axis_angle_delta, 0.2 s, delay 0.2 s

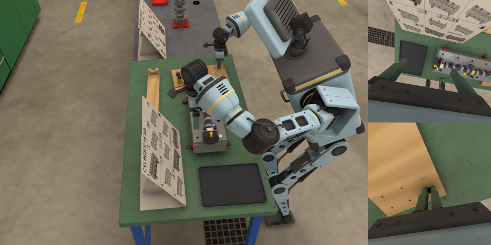R 345 -496 32, 1 0 -100, -13 -99 0, 9. L 550 212 338, 0 0 -100, 0 -100 0, 110. Base. Camera 618 1098 1229, -2 -69 -72, -100 7 -4

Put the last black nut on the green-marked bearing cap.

right position: 0.2 0.0 5.3; rotation: -0.05 0.04 1.00 7.0; gripper: 0.0
base: 0.0 0.0 0.0
